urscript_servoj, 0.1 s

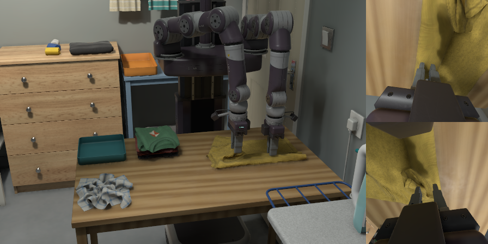R joints -31 74 -9 104 0 12 -59, 403 14 65, -1 -1 -100, 100 -1 -1, 31. L joints -5 79 -14 115 6 1 -91, 411 160 38, -1 0 -100, -100 1 1, 15. Torso joints 844. Base. Camera 1830 -474 792, -91 18 -38, 19 98 -1
servoj([-0.5356, 1.2906, -0.1641, 1.8141, -0.0058, 0.2090, -1.0216]) # right
rq_move(172) # right
servoj([-0.0831, 1.3813, -0.2503, 2.0022, 0.1037, 0.0116, -1.5967]) # left
rq_move(214) # left
set_torso([0.844])
set_base([0.000, 0.000, 0.0000])

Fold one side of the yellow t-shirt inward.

servoj([-0.5381, 1.2956, -0.1654, 1.8050, -0.0054, 0.2131, -1.0195]) # right
servoj([-0.1005, 1.4089, -0.2428, 1.9681, 0.0879, 0.0062, -1.5640]) # left
set_base([0.000, 0.000, -0.0001])
